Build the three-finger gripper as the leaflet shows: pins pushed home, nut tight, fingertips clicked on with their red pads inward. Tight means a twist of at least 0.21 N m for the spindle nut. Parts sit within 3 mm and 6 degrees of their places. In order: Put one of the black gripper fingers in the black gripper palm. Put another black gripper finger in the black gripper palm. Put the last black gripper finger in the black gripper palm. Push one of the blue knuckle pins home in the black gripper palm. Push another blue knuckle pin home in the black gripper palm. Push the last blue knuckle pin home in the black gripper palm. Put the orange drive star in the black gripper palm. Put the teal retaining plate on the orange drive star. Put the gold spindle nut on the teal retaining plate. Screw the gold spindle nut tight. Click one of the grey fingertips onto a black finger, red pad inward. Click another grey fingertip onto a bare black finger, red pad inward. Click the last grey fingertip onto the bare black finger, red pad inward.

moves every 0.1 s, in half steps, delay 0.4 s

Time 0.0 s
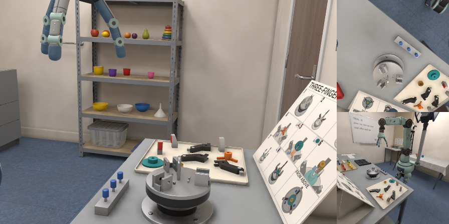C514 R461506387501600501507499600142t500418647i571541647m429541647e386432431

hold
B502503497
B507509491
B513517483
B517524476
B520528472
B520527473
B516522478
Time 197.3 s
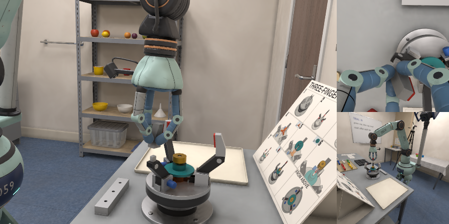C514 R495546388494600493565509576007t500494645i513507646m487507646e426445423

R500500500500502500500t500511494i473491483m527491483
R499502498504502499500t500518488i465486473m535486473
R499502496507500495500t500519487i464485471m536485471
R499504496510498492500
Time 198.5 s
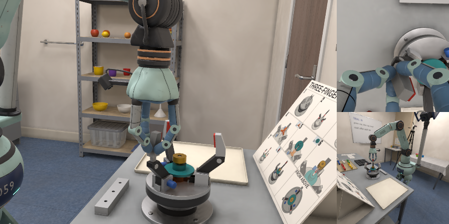C514 R494550388499600499565501576006t500496644i512507646m487507646e426446421

R497512497
R500514500
R501516502t500516490i464486471m535486472
R501518502
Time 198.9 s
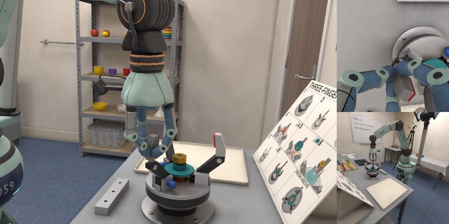C514 R493551386504600505566494575006t500496644i512506646m487507646e425445420

R503520501
R501520502
R501524502t500521485i468482474m532482475
R503528503
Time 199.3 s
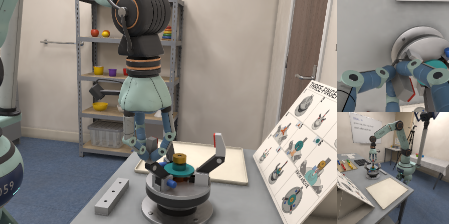C514 R493553386506600507565491575006t500496644i512506646m487507646e425446419

R502502499500500500500
hold
R503502501
hold
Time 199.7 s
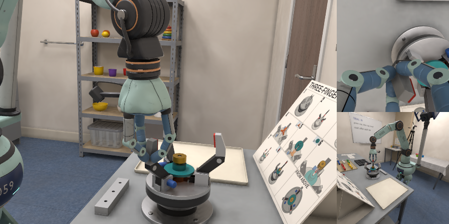C514 R493553386506600507565491575005t500496644i512506646m487507645e426446419

hold
hold
R504496505491500510500
R507490508483500517500
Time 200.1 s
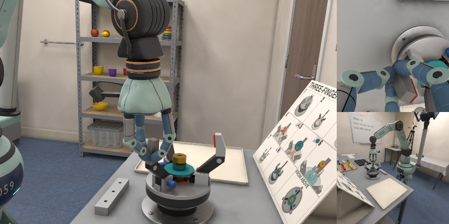C514 R493553386507600507565491575004t500497643i512505646m487506646e425446419

R508488510482500515500
R504490505485500512500
R503492501
R500494500
R499498498
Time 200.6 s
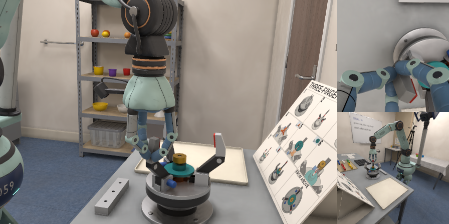C514 R494552387500600501566500575004t500497643i512505646m487506646e427446421

R499500496
R499500498
hold
hold
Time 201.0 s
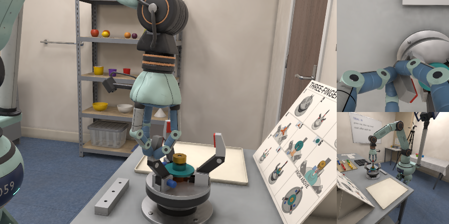C514 R494552388494600494565508575004t500498643i512505646m487506646e428447422

R497502497
R493502494t500514491i474487482m526486482
Rt500505497i490495495m510495495
Rt500499500i501500500m499500500
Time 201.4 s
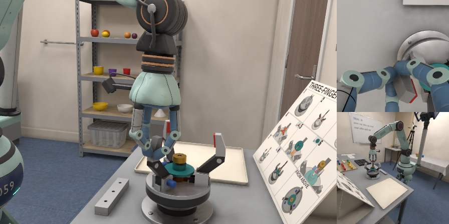C514 R494552387495600494565508575004t500498643i512505646m487506646e428447422

Rt500497500i502501500m498501500
Rt500495500i504502500m496502500
Rt500481501i510507499m490507499
Rt500482503i510508500m490507500
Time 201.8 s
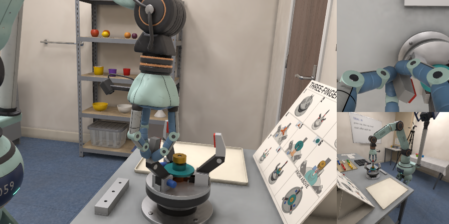C514 R494552387495600494565508575006t500497643i513505646m486506646e428447422

Ri505505500m496504500
Rt500495502i500502501
Rt500498500
Rt500498500
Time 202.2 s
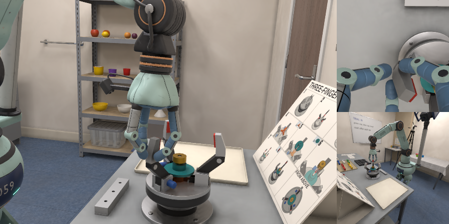C514 R494552387495600494565508575023t500485644i519509646m480510646e428447422

Rt500499500
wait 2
R500494500
R500486500
R503470501498502501500
R503454503
